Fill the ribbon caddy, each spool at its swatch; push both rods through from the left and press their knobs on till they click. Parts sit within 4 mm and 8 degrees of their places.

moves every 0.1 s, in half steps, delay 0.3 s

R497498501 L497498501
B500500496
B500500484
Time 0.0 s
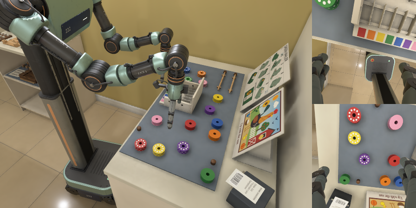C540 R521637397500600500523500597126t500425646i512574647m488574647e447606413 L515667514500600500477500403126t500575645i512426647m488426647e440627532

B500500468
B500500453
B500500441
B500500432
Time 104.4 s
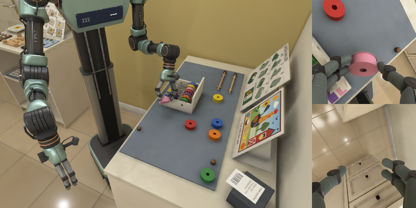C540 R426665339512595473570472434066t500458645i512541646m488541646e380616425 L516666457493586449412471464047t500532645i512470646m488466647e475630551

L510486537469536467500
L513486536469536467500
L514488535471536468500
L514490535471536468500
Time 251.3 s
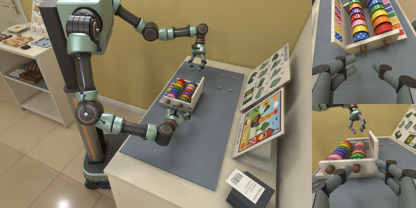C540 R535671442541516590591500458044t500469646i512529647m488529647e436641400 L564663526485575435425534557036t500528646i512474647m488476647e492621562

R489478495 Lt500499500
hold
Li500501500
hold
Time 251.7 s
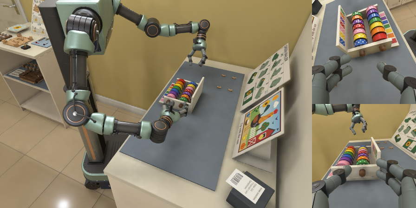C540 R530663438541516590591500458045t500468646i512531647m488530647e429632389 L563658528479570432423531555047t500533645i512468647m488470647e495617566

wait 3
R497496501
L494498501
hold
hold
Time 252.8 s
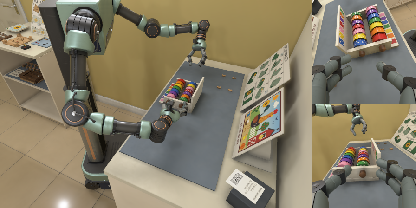C540 R530662438541516590591500458045t500468646i512531647m488530647e429632389 L563658528479570432423531555045t500532645i512469647m488470647e495617566

hold
hold
hold
hold
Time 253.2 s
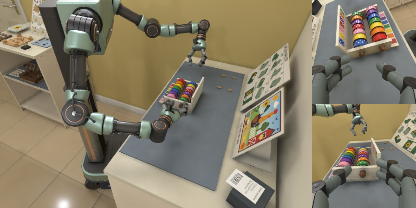C540 R530662438541516590591500458045t500468646i512531647m488530647e429632389 L563658528479570432423531555045t500532645i512469647m488470647e495617566

hold
hold
hold
hold
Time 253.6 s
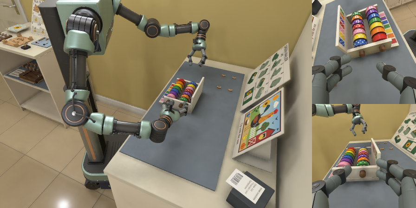C540 R530662438541516590591500458045t500468646i512531647m488530647e429632389 L563658528479570432423531555045t500532645i512469647m488470647e495617566

done
